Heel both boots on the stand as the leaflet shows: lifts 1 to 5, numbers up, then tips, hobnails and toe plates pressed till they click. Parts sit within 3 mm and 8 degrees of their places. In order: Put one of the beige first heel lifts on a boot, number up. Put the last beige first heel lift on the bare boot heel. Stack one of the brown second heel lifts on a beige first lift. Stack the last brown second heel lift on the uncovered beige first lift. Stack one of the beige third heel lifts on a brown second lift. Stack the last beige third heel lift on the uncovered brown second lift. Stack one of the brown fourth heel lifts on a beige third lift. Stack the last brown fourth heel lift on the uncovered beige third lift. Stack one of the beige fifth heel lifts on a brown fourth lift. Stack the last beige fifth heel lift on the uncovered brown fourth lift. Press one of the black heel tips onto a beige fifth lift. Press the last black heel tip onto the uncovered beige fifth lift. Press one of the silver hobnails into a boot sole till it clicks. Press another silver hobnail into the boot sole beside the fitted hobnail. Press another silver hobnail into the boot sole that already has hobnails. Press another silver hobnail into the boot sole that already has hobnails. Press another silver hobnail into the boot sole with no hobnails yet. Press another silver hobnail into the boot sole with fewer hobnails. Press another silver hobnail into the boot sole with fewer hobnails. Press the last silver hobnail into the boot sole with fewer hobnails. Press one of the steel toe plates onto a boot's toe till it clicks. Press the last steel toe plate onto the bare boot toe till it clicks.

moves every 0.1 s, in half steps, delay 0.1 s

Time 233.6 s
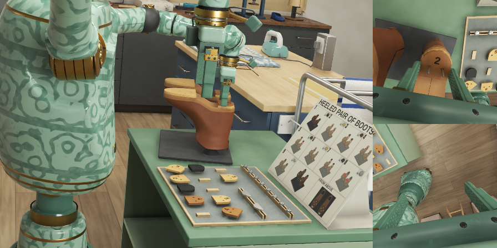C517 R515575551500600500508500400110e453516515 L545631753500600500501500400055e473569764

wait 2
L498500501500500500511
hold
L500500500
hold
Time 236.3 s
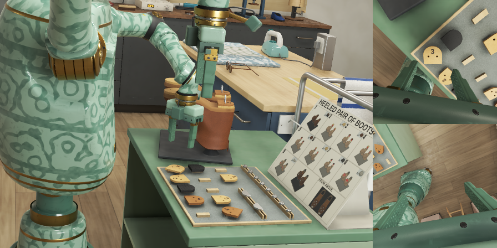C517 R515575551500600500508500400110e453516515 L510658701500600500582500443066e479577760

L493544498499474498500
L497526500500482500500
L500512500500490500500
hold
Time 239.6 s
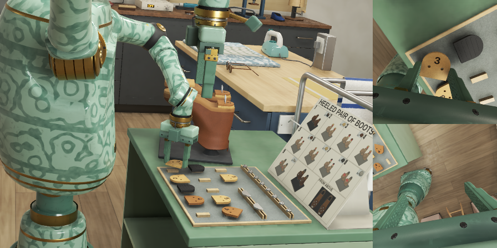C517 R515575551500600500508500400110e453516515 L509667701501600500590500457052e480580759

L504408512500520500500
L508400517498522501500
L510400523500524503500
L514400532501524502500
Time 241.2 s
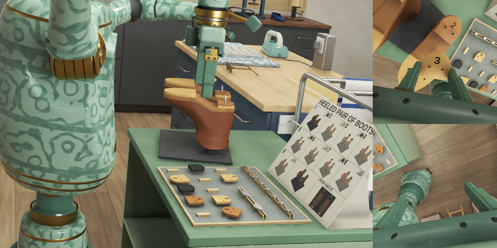C517 R515575551500600500508500400110e453516515 L530611755500600499541499409052e460562769

L539506601502524499500
L538512599502524499500
L538520596502524499500
L537526595502524499500
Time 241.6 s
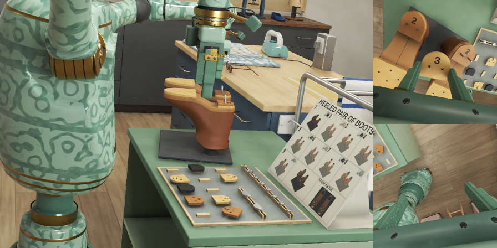C517 R515575551500600500508500400110e452516515 L539613776500600498523498403052e467563767

L531530580503522498500
L526530563504522499500
L516526541504520499500
L507522522502518499500
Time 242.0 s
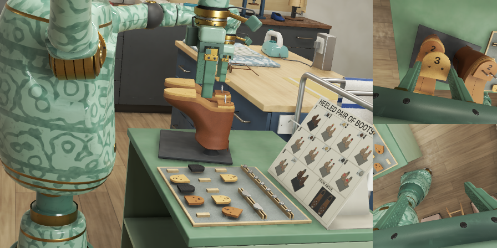C517 R515575551500600500508500400110e453516515 L544620790499600499507499400052e478566762

L503512510502510499500
hold
L500500500
hold
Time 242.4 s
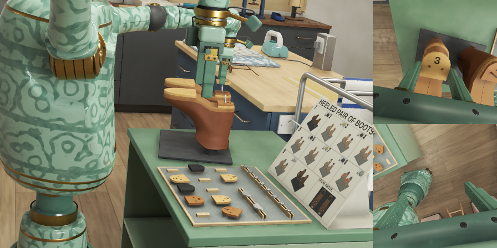C517 R515575551500600500508500400110e453516515 L545621791500600500503500400052e479567761

hold
L497502500500502500500
L497504500500504500500
L499506498
L499510498
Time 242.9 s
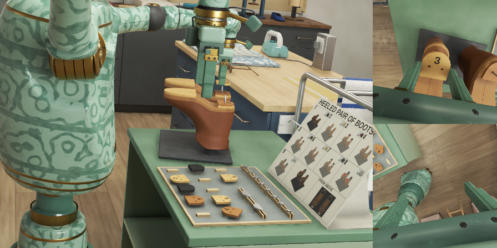C517 R515575551500600500508500400110e453516515 L544622791500600500501500400052e478567761

L500510500
L498510501
L500510500
L500510500
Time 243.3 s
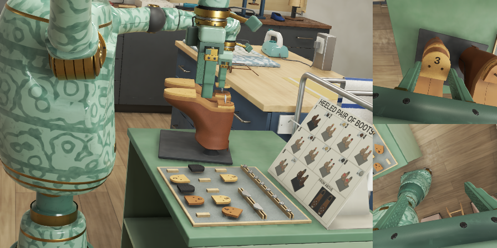C517 R515575551500600500508500400110e453516515 L545625791500600500501500400052e478568761

L499510498
L497510500
L498510501
L498510501
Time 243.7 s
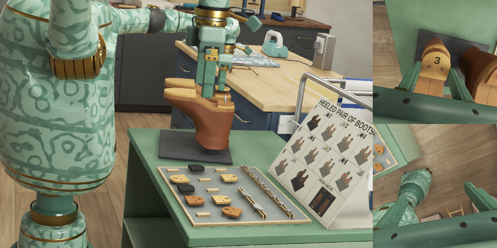C517 R515575551500600500508500400110e453516515 L544627791500600500501500400052e478569761

L500510500
L500510500
L500508500
hold
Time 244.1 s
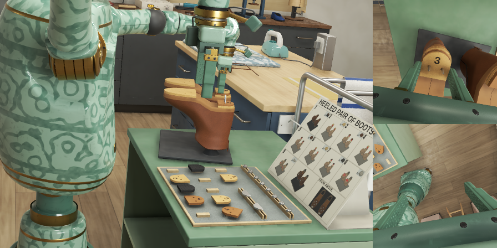C517 R515575551500600500508500400110e453516515 L545629791500600500501500400052e479570761

hold
L497500500500500500510
hold
hold
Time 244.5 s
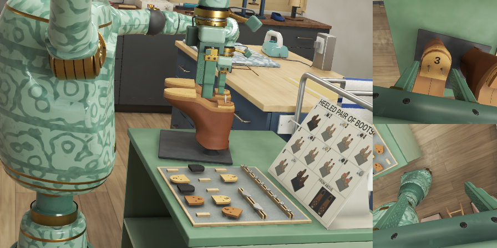C517 R515575551500600500508500400110e453516515 L544629791500600500501500400062e478570761

L500488500
L500468500
L497452487500508500500
L493442468500520500504
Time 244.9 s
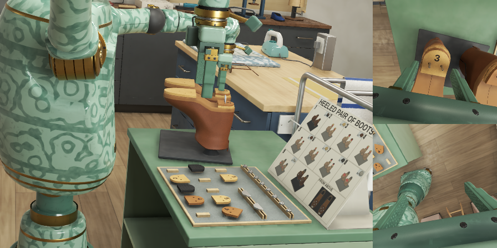C517 R515575551500600500508500400110e453516515 L544624790500600500499500400062e477568762

L488448439498532501500e468472517
L486462410498542501500
L486478393498552501500
L485488388498560501500
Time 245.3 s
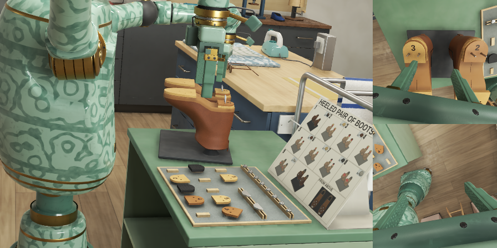C517 R515575551500600500508500400110e453516515 L542615772500600501468501405066e470564766

L485496388498564501500
L485502388497564502500
L483508385497566502500
L481512386498566501500
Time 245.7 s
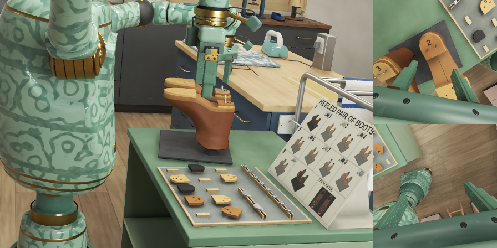C517 R515575551500600500508500400110e453516515 L539615748500600501428501431066e469564766

L478518389498566501500
L476522390497566502500
L475528391497566502500
L470532395498566501500
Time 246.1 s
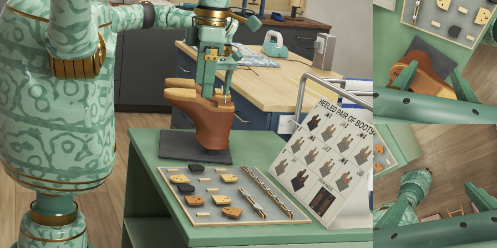C517 R515575551500600500508500400110e453516515 L534620724500600501404500474066e474567764

L465538398498564501500e531514484
L463544402497564500500e534518479
L461552406497566500500
L460558415498564501500
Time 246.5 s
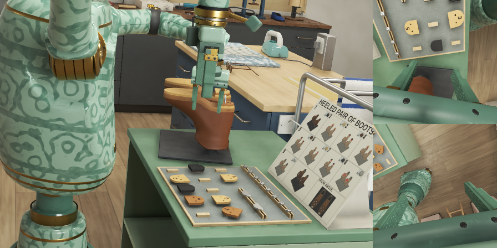C517 R515575551500600500508500400110e453516515 L526629703500600501403500523066e481571759

L459568423498564501500
L459576430498564501500
L461586442498564501500
L466594453497564500500
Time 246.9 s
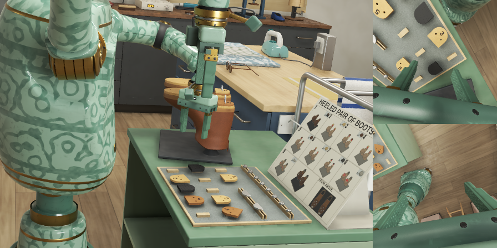C517 R515575551500600500508500400110e453516515 L518646687499600501425499566066e488583752

L476590468497558500500
L485582481500550500500
L494562492500540500500
L498542497499530498500
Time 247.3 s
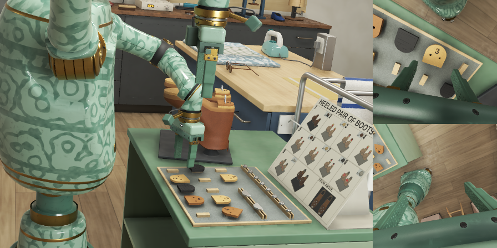C517 R515575551500600500508500400110e453516515 L515664682499600501456499590066e488595748

L500522500499518498500
hold
L501500502
L500500503500500500500
hold
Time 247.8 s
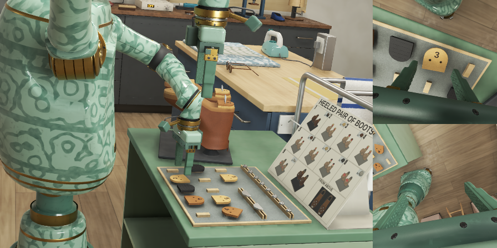C517 R515575551500600500508500400110e453516515 L515667682500600500464500593066e488597747

L500500500
L500508500
L497518500500498500500
L497526500
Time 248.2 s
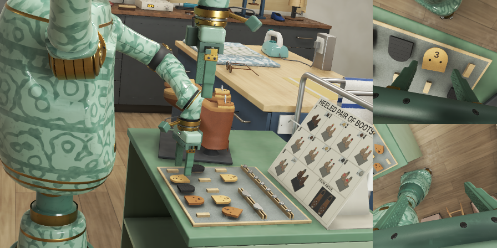C517 R515575551500600500508500400110e453516515 L515668682500600500464500593066e487598747

L497528500
L500522500
L500516500
L500508500
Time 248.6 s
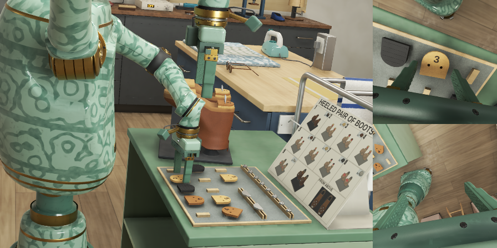C517 R515575551500600500508500400110e453516515 L515674682499600500463500593066e487600746

hold
hold
L498500501499500498460
L500500500499500498460
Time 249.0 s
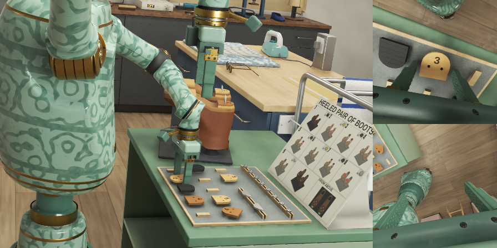C517 R515575551500600500508500400110e453516515 L514674682500600500463500593066e486601746

L500500500500500500460
L500500500500500500490
L500498500500500500490
L498498501500500500490
hold
L499500498
hold
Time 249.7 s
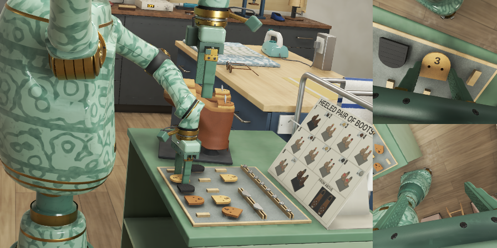C517 R515575551500600500508500400110e453516515 L514674682500600500463500593052e486601746

L500500500
hold
hold
L498496501
L500482500
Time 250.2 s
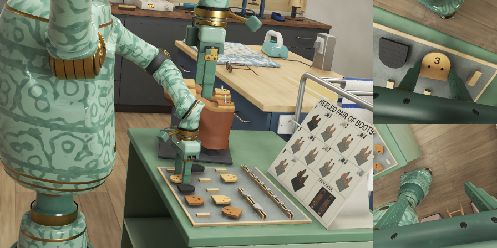C517 R515575551500600500508500400110e453516515 L514674682500600500463500593052e486601746

L500466500500498500500
L501448502500486500500
L502432506502472499500
L506420511501460502500
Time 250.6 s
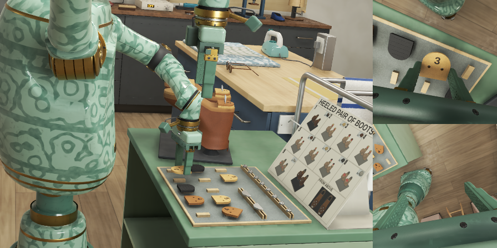C517 R515575551500600500508500400110e453516515 L515663683501600500453501588052e487595749

L508412517501450502500
L511412524501440502500
L514414532501434502500
L519416541501430502500
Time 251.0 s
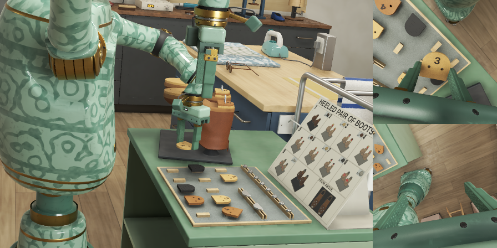C517 R515575551500600500508500400110e453516515 L517645688500600500421500561052e487582754

L521420547500428500500
L524430555500428500500
L527436562501428502500
L529444568501430502500
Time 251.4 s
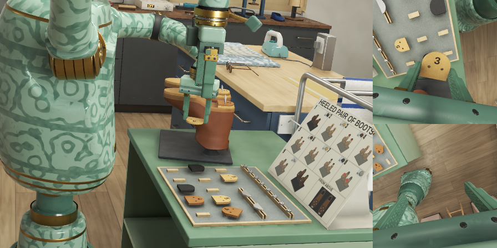C517 R515575551500600500508500400110e453516515 L522629700500600500401500511052e481571760

L533450573500428500500
L534458577502428499500
L533466580503430500500
L535474582501432502500
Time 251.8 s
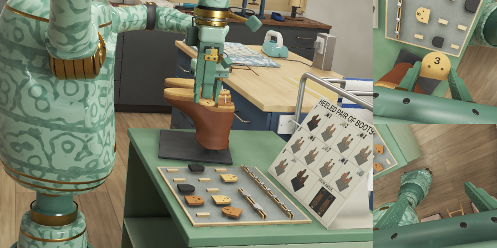C517 R515575551500600500508500400110e453516515 L529619717500600500410500457052e474565764

L535480582502430499500
L536486583502430499500
L536492586503430500500
L537500585503430500500
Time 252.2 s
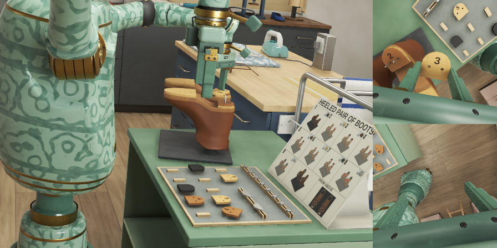C517 R515575551500600500508500400110e453516515 L537616735499600499444499417052e472564765

L536506583502432499500
L529514571502440499500
L524518555503450498500
L515520533503462498500
